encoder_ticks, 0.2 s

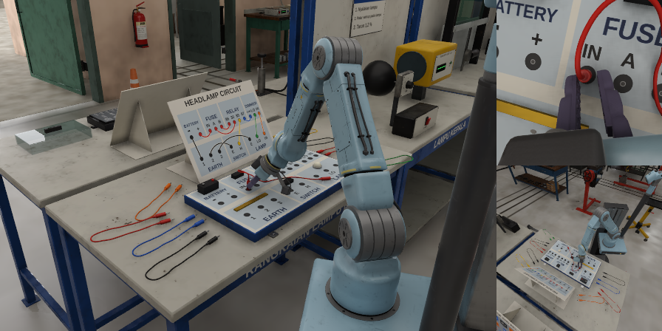R joints 64 35 12 123 89 26 -148, 422 -354 25, 62 -4 -78, -8 -100 -2, 18. Torso joints 515. Base. Camera 112 801 666, 24 -87 -43, -96 -27 0
2780,2449,2184,3442,3059,2346,359,18,515,0,0,2048

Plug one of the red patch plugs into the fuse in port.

2790,2415,2182,3452,2994,2357,420,18,515,0,0,2048
